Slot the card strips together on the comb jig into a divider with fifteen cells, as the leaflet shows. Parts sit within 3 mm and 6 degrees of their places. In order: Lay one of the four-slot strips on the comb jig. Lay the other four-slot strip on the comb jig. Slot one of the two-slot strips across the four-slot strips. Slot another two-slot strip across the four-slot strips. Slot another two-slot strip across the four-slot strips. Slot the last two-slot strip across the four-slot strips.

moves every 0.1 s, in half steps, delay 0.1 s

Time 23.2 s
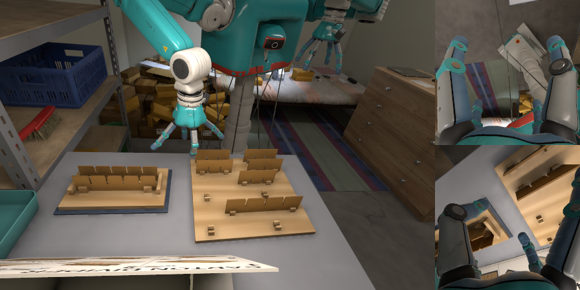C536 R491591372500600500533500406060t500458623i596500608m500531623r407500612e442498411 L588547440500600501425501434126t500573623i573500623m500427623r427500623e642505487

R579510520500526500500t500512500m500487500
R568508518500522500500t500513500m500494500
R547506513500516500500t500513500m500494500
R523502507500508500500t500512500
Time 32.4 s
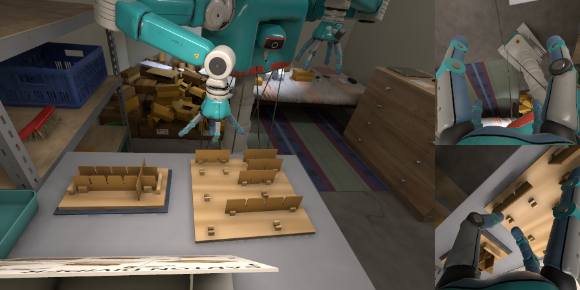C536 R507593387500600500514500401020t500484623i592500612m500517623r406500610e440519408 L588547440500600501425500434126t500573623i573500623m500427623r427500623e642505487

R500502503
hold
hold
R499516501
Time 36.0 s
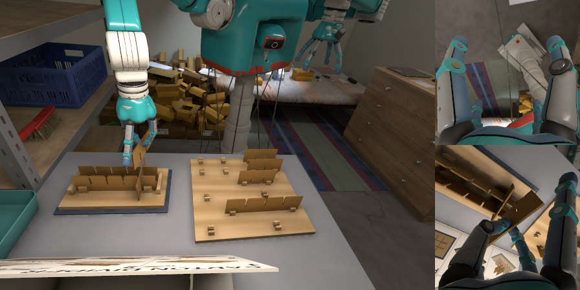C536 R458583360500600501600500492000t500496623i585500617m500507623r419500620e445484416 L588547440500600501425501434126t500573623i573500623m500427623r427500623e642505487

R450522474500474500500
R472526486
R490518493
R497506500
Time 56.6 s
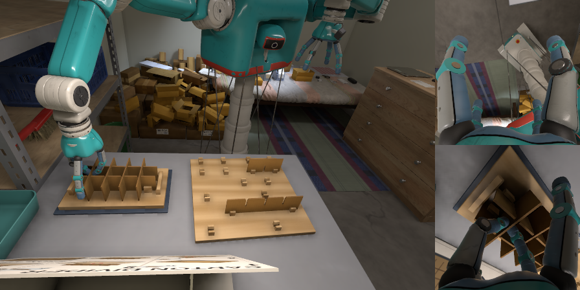C536 R429605354502600501600498509000t500494622i579500621m500505623r424500621e440506410 L588547440500600501425501434126t500573623i573500623m500427623r427500623e642505487

hold
Rt500505497m500492496
R500498500t500501500m500499500
Rt500498500m500501500
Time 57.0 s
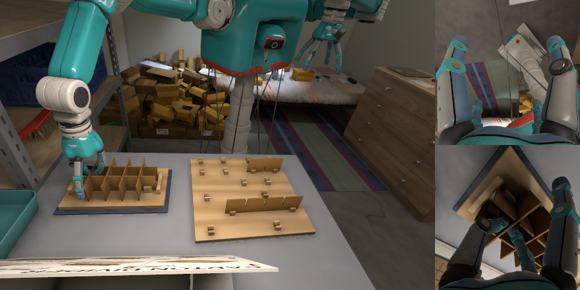C536 R429605354502600501600498509000t500494622i579500621m500505623r424500621e440507410 L588547440500600501425501434126t500573623i573500623m500427623r427500623e642505487

Rt500497500m500503500
Rt500496499m500504499
R500496500t500492500i505500497m500510500r494500497
R499482501i510500494m500509500r487500493
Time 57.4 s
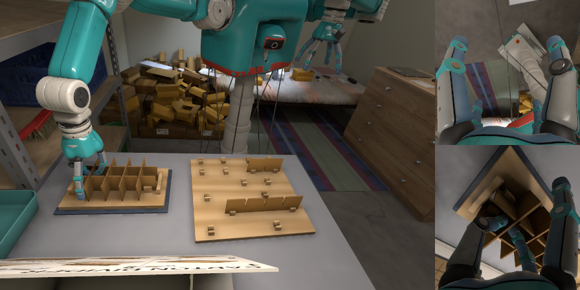C536 R429605354502600501600498509005t500490622i579500621m500508623r424500621e440507410 L588547440500600501425501434126t500573623i573500623m500427623r427500623e642505487

R500464503t500497500i514500491m500505500r486500492
R502444504t500492500m500510500r487500491
R505430510t500491500i507500494m500510500r491500493
R510418522i505500496r493500495
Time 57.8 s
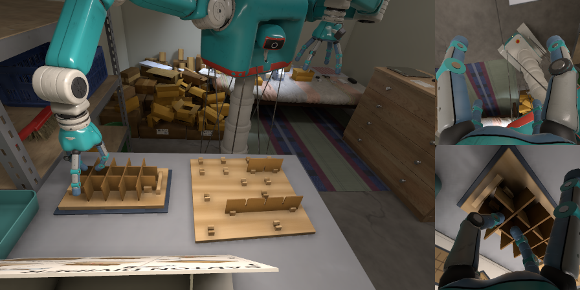C536 R430599355502600501600498509018t500484623i591500613m500516623r411500614e440501411 L588547440500600501425501434126t500573623i573500623m500427623r427500623e642505487

R517416534
R522424544
R525440547i503500497
R520458537
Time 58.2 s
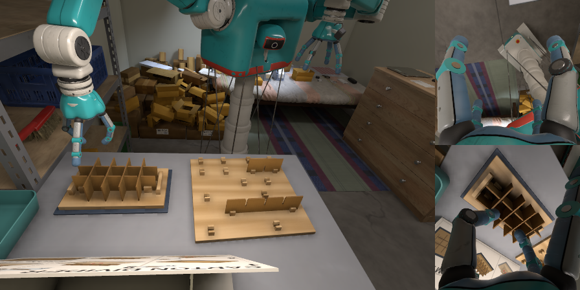C536 R434580363501600500600499509035t500476623i595500610m500525623r404500609e443481420 L588547440500600501425501434126t500573623i573500623m500427623r427500623e642505487

R514472526
R506486514i503500498
R502494504
Ri502500498
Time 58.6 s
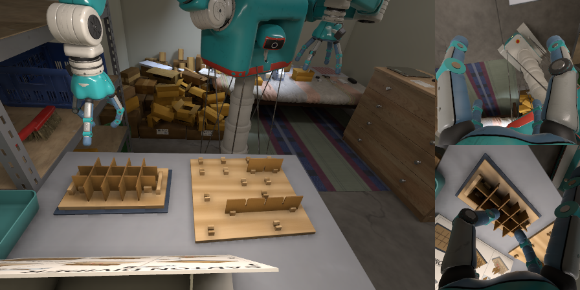C536 R437575367502600501600498509035t500476623i595500610m500525623r404500609e444476423 L588547440500600501425501434126t500573623i573500623m500427623r427500623e642505487

hold
hold
hold
hold
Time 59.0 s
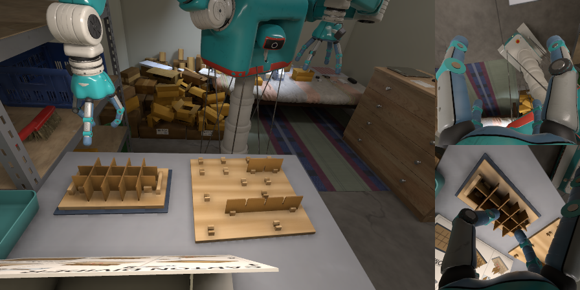C536 R437575367502600501600498509035t500476623i596500608m500525623r404500609e444476423 L588547440500600501425501434126t500573623i573500623m500427623r427500623e642505487

hold
hold
hold
hold
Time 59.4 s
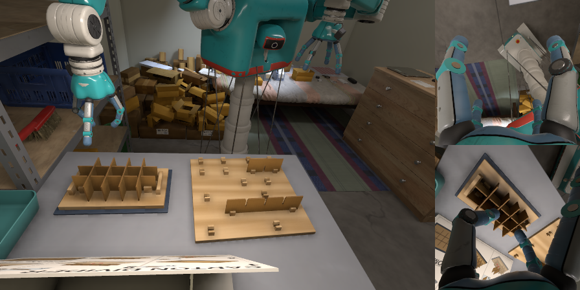C536 R437575367502600501600498510035t500476623i596500608m500525623r404500609e444477423 L588547440500600501425501434126t500573623i573500623m500427623r427500623e642505487

hold
hold
hold
hold
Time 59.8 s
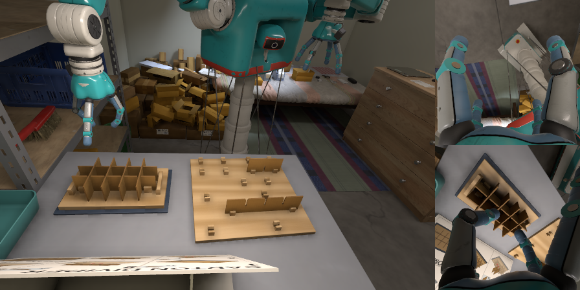C536 R437575367502600501600498510035t500476623i596500608m500525623r404500609e444477423 L588547440500600501425501434126t500573623i573500623m500427623r427500623e642505487

hold
hold
hold
hold
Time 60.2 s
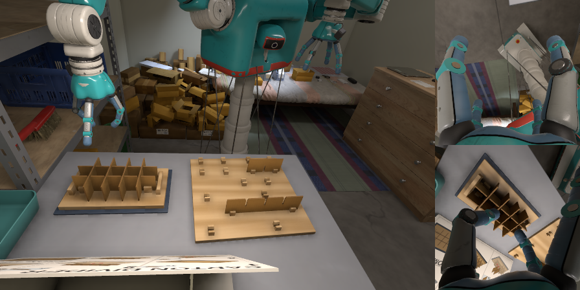C536 R437575367502600501600498510035t500476623i596500608m500525623r404500609e444477423 L588547440500600501425501434126t500573623i573500623m500427623r427500623e642505487

done
